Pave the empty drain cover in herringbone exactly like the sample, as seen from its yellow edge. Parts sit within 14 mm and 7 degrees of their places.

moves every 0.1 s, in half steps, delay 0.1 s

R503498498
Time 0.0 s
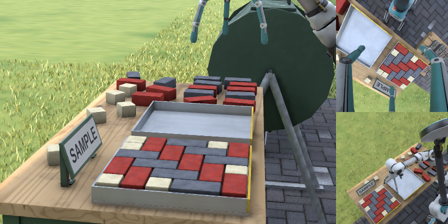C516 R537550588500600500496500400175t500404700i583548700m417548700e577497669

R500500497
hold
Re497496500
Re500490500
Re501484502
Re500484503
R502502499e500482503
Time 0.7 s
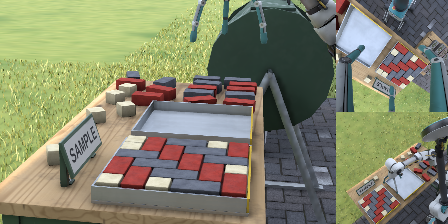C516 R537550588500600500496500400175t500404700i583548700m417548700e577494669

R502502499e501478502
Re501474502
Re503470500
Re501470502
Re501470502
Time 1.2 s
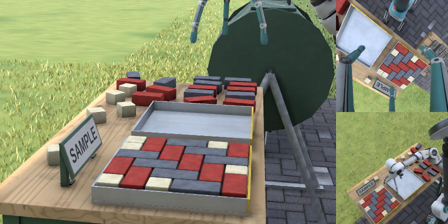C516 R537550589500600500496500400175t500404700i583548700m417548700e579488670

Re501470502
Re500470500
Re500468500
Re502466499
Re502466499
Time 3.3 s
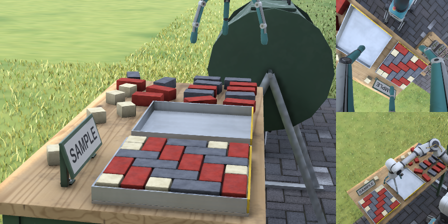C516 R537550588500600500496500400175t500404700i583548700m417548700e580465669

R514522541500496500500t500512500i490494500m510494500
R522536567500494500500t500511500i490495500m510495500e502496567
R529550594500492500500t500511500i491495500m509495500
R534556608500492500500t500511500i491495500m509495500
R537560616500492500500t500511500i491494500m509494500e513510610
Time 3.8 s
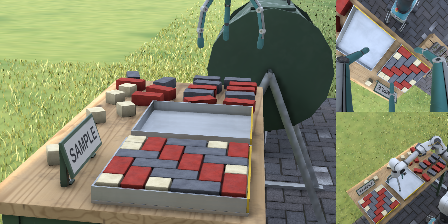C516 R540557601500600500500500400145t500422700i568540700m432540700e581465684

R536562619500492500500t500511500i491494500m509494500e521512610
R537562620500492500500t500511500i491494500m509494500e525514607
R539562619503492500500t500511500i490495500m510495500e527520608
R539562619503492500500t500511500i490495500m510495500e530524606
R538562617502492499500t500511500i490495500m510495500e533530606
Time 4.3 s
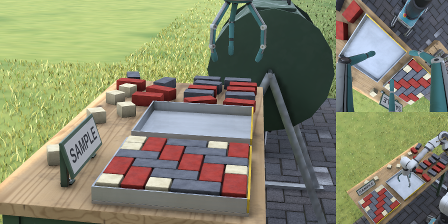C516 R548570627500600500506500400109t500440700i553531700m447531700e586468707

R536562619500492500500t500511500i490494500m510494500e540534606
R536562619500492500500t500512500i490494500m510494500e544540606
R537562620t500511500i490494500m510494500e550544604
R538560617502492499500t500505499i494496499m506496499e552568613
R536560619502492499500t500518496i477487495m523487495e559588620
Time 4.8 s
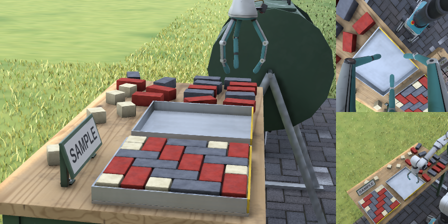C516 R555584652500600499511499401072t500459700i537522700m463522700e596477730

R536562619503492500500t500501500i498499500m502499500e566618627
R536562621501492502500e582628621
R536562619501492502500t500492502e595630612
R536562614501492502500e601618593
R533560606503494500500e597608573
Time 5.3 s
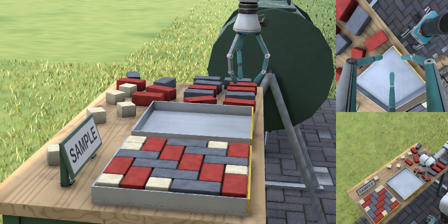C516 R563598678500600499518499402066t500461700i534520699m466520699e613502755

R529558587503494500500e587584554
R522552567503494500500e567562536
R515544543
R509530523
R504518509
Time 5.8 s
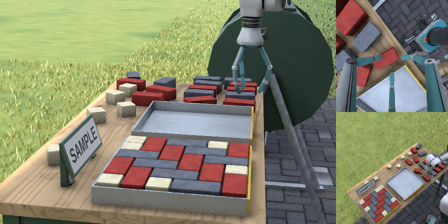C516 R567609695500600500522500402066t500461700i534520699m466520699e626515762

R503510500
R500502497500500500500
hold
hold
hold
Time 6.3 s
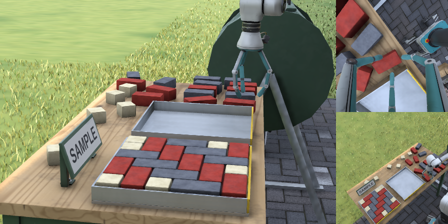C516 R568611696500600500522500402066t500461700i534520699m466520699e626515762

hold
hold
R502496496
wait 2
R502506496
R502516496
R502530496
R503538498e501526502
R503536498e501528502
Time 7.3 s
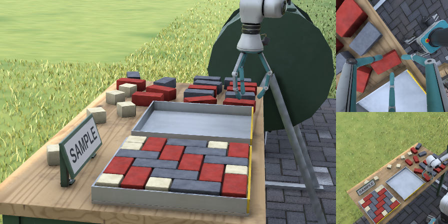C516 R568615695500600500522500402066t500461700i534520699m466520699e624517762

R502528499t500503500i498499500m502499500
R500516497t500508500i493496500m507496500
R500508497t500512500i490494500m510494500
Rt500502499i498498499m502498499
Rt500511497i489494497m512492497
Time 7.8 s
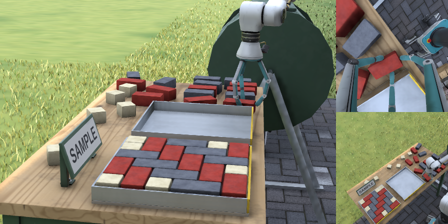C516 R568620695500600500522500402054t500466700i528516700m471517700e624519762

Rt500521494i477487492m525485492
Rt500527493i471483490m531481489
Rt500526493
Rm529480489
Rm528479489
hold
R500494497
R500492497
R500488497
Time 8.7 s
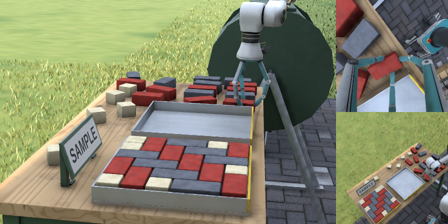C516 R568620695500600500522500402050t500467698i525515698m473517699e624519762

R500482497500502500500i474484491m528478489
R501474494500508500500
R499466488501518502500i476486491m528477488
R497456478501528502500
R497444468501538502500
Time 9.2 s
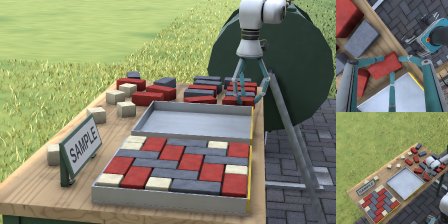C516 R567616694500600500516500401049t500467698i524514698m472517699e624518762

R493436459501544502500
R492434454501546502500i478487492m529477488
R491442452501546502500
R492450454501546502500
R492464454501546502500e464478479
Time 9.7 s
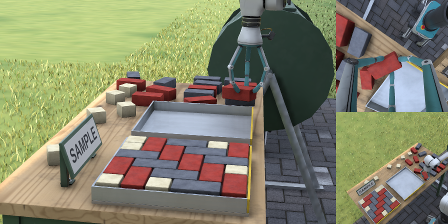C516 R565605686499600501484500401049t500467698i523514698m472517699e617513758

R491474452501546502500i478487493m528476488e464476479
R491484452501546502500
R491492452501546502500
R490494454501546502500
R492494454501546502500
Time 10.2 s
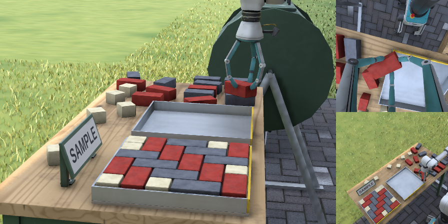C516 R563601676499600502452501412049t500467698i523514698m471516699e607509752

R492496454501546502500
R492494454501544502500m529475488
R491496452501544502500
R491496452501546502500e462492470
R491498455501546502500i480487493e464492466
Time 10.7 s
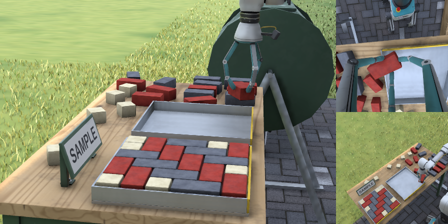C516 R561601667499600502426501433049t500467698i523514698m471516699e598508746

R491498460501546502500e467492470
R496506466502542499500e473500475
R495506472502536499500e479502483
R499512481500526500500t499525493i481487494m529475487e488508489
R499508488501516502500
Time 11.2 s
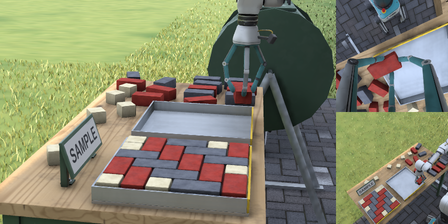C516 R559603660501600503409502459049t500467698i523514698m471516699e591508740

hold
R503500498
hold
Rt499526493i482488494m530474487
hold
hold
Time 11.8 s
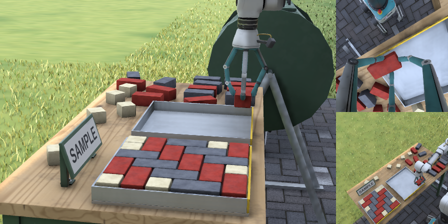C516 R559604659500600503407501464049t500467698i523514698m471516699e590508739

R500502493503500498500t499525493i483488495m529474487
R499510491506500498500
R499524491508500497500
R501536494
R503542498
R506544498
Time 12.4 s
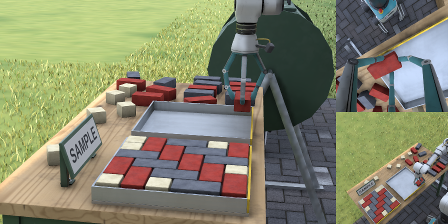C516 R559609658502600506407504464049t500467698i524513698m471516699e587511736

R506536501t499525493i484489495
R506526501
R504514499
R502508499498500501500t499519495i488492497m523481491
R503504498t500507499i496497499m508493498
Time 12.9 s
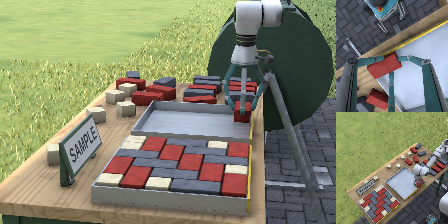C516 R559617659501600506407504464049t500467698i524513698m471516699e586515736

R502502499t500499500i501500500m499500500
R502500496t500499500i501501500m499500500
R501498492t500498500i502501500m499500500
Rt500497500i502501500m499500500
Rt500493500i506504500m496502499
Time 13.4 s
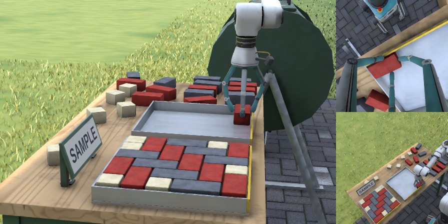C516 R559617658501600506407503464055t500465698i526515698m468518699e586515736

Rt500493501i509505501m495503500
Rt500496501m496502500
Rt500500501i505503501m499501501
hold
R502492499
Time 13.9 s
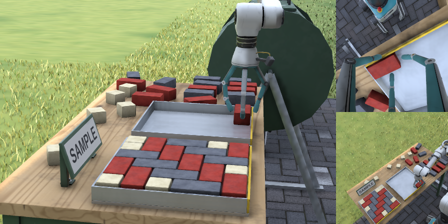C516 R559617658501600506407503464070t500459699i535520699m464521700e586515736

R502484503500498500500
R501472519500492500500e521480520
R501462540500484500500m501499500
R501456572498478501500t500505499i494496499m507496499
R505458599498472501500t500502500i499499500m501499500
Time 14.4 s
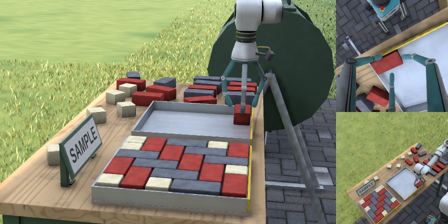C516 R559612664501600505410503457066t500460699i534520699m466519700e592512741

R506466620497470500500t500505499i493496499m506496498
R506476627497470500500t500499500i502501500m497502500
R503486630497470500500e617512574
R503494630498470501500t500497501i504502501e618516564
R503496630500468500500i501501501e610520553
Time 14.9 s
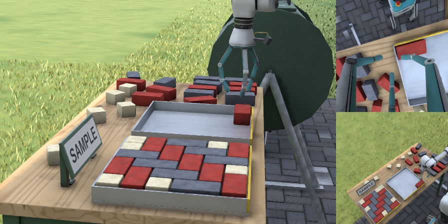C516 R559607691500600502421501438065t500461699i534519699m466520699e616513758

R503498627500468500500e605524546
R502500623499470498500e597524535
R502504615497470500500e587524527
R501510597498472501500e567520519
R503518574500474500500
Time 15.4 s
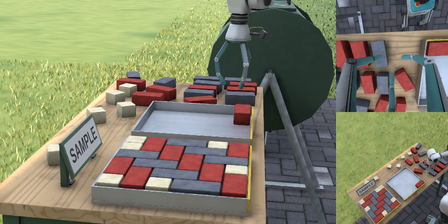C516 R560608716500600500437500422066t500460700i534519700m466520699e636518765

R500520546500482500500
R501518526502490499500
R502512510
hold
hold
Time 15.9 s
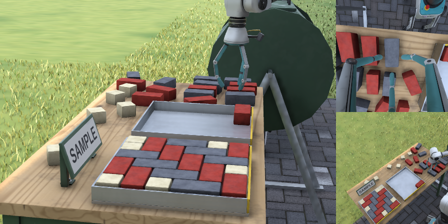C516 R560612723500600500444500417066t500460700i534519700m466520699e639520766

R500498497
hold
hold
R500506497500498500500
R500516497
R500528497
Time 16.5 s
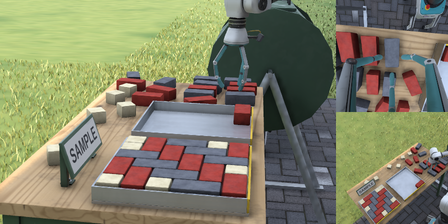C516 R560613723500600500444500417066t500460700i534519700m466520699e638520766

R500536497
R502534499
R503526498t500503500i497499500m502499500
R502514499t500509500i492496500m507496500
R503508498t500512500i489494500m510494500
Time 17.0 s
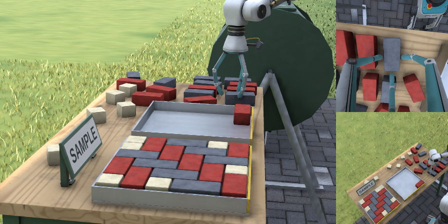C516 R560620723500600500444500417063t500462700i532519700m467519699e637521766

Rt500501500i499499500m501500500
R500500497t500509497i488491496m509495497
Rt500519494i476484491m522487493
Rt500527492i468479488m531482489
Rm529483490
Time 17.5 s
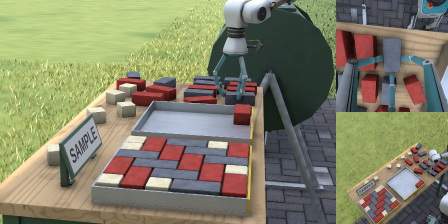C516 R559621723500600500444500417051t500467699i527518699m473516698e636521766

Rt500525493
Ri470478488
R502496496
R502494496
R502492496
R500486497
R501480494
R498474480i470477488m527485491
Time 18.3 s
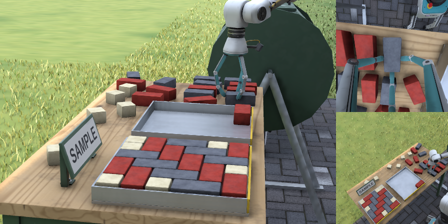C516 R559620723500600500444500417050t500468698i527518699m475514698e637521766

R495466462500502500500
R488456433i470476488m524487492
R484442411499504498500e443472484
R480434394500504497500e427464475
R480432387500504497500i470475488e421462470
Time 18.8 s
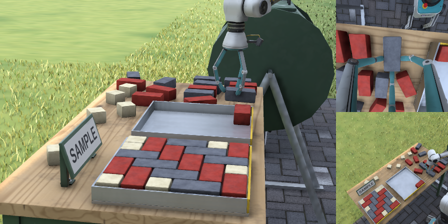C516 R557612712500600500443500418049t500468698i528517699m476514698e628517763

R479440386500504497500e417464465
R478450384e415464459
R479464386499504498500i470474487e412466451
R478474384e411472445
R479484386499504498500e413478441
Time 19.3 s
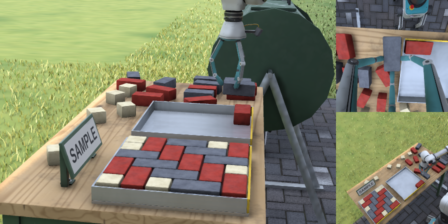C516 R552602688501600500441501419049t500467698i528517699m476514698e608509753

R479490386e413482434
R479496386499504498500i471474487m522486492e415488430
R479494386499504498500e420486427
R481496389499504498500
R482498398
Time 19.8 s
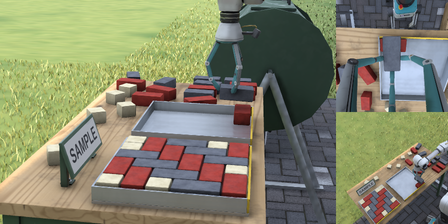C516 R547601664502600500439502421049t500467698i529516699m477514697e590505738

R485504415499502498500m521487493
R489508435499502498500
R495510457
R497508475t501525493m520487493
R499504488
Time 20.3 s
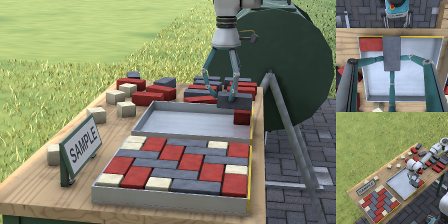C516 R544603648503600500437502422049t500467698i529516699m477514697e581506728

R501502494
Rt501526493i470474487m519487494
hold
hold
R500502500499504498500t501525494m518488495
R497510500499506498500
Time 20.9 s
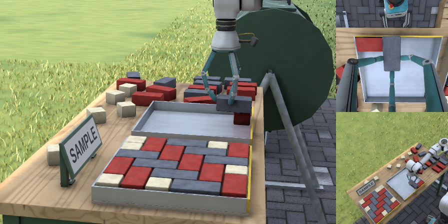C516 R544604648503600500437502422049t500467698i529516699m477514698e580507727

R497526500e497514500
R499538498t501526493i469474486e494516495
R502546499
R504548499
R506540501
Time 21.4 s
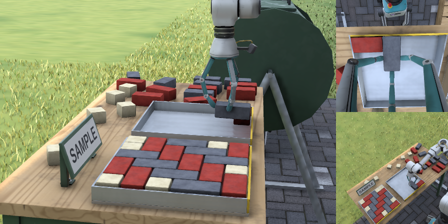C516 R543612648504600499435502424050t500467699i529516699m476514698e579511726

R506530501t501526493i470474487m517488495
R506516501
R504510499t501519495i476481491m513491496
Rt500507499i492493498m504497499
R502500499t500499500i501500500m500501500
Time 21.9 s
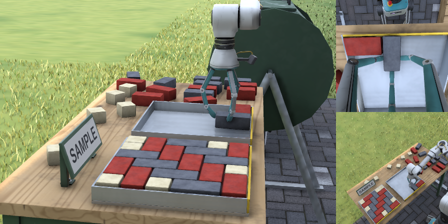C516 R544618648504600499435502424050t500466699i529516699m476514698e579514727

R499496498t500499500i501500500m499501500
R497496500t500499500i501500500m499501500
R497496500t500498500i501500500m498501500
Rt500495500i505502500m494504500
Rt500493501i506503500m491505501
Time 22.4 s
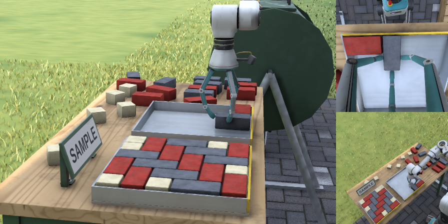C516 R543618648504600499435502424056t500463699i532518700m473516698e579514726

Rt500496501i504503500
hold
Rt500501500m498501500
R500492497
R500484497
R500470497
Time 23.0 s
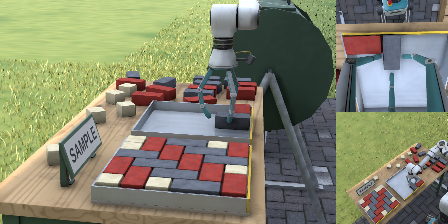C516 R543618649504600499435502424070t500458700i536521700m465521699e579513726

R503458498
R503454498
R502456499
R502466499
R502476499
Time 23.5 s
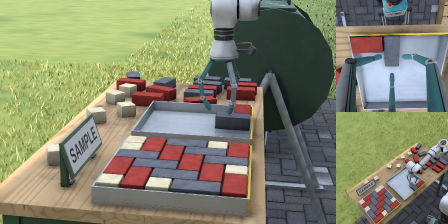C516 R543610648504600499435501424070t500458700i536521700m464521699e580510728

hold
hold
R500496497
R500496497
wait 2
B502493504
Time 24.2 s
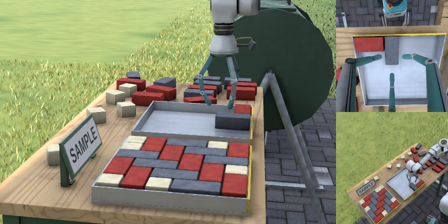C516 R543608649504600499435502424070t500458700i536521700m464521699e580509728

B505482510
B508468517
B511455524
B514445529
B517439533
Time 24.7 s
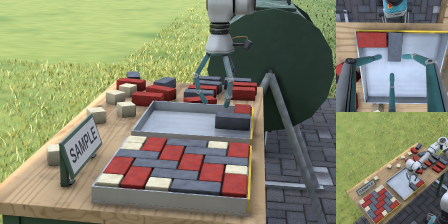C516 R539607655504600500440502420070t500458700i536521700m464521699e570509740

B518436535
B518436536
B517439534
B516445531
B513453527
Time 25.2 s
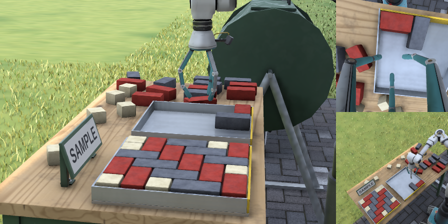C516 R527608674504600499450501414070t500458700i536521700m464521699e548509759

B510464521
B506476514
B503489506
hold
hold
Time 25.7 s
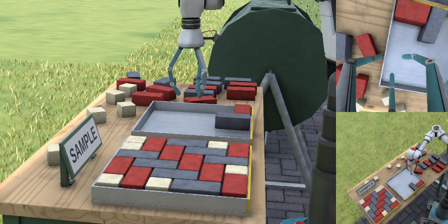C516 R521608680504600500455502411070t500458700i536521700m464521699e538509763

hold
hold
hold
hold
hold
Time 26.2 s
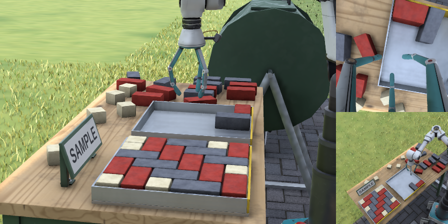C516 R521608679504600500455502411070t500458700i536521700m464521699e539509764

hold
hold
R497498503500502500500
R490498513500506500500
R471500535501512502500
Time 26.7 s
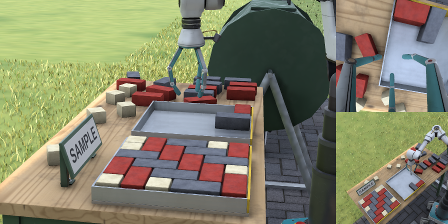C516 R520608680504600500454502411070t500458700i536521700m464521699e539509765

R454502557501518502500t500502500i498499500m501499500
R434504582501522502500t500505499i494496499m506496499
R422504596501522502500t500502500i498499500m501499500e530506559
R416504602501522502500e531504557
R414504603501522502500
